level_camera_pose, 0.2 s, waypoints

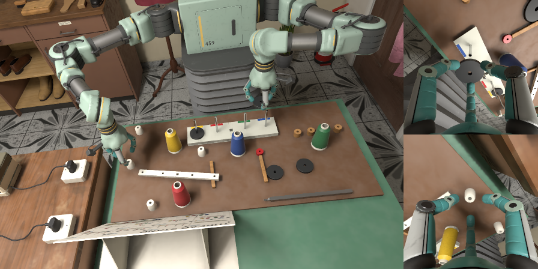R -378 797 598, 0 100 0, -30 0 95, 50, tips 0 -33 147, 29 16 147, -28 16 147. L 132 724 742, 0 100 0, 5 0 -100, 49, tips 0 30 147, 28 -16 146, -31 -18 147. Base. Camera 878, -9 76 64, 99 12 0
R405699399500600500470500595050t500500500i500500500m500500500 L533681436500600500505500400049t500500500i500500500m500500500 B500500500

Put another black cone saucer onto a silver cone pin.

R406699400500600500470500595050 L538682433500600500505500400034t500492497i489504496m512507497
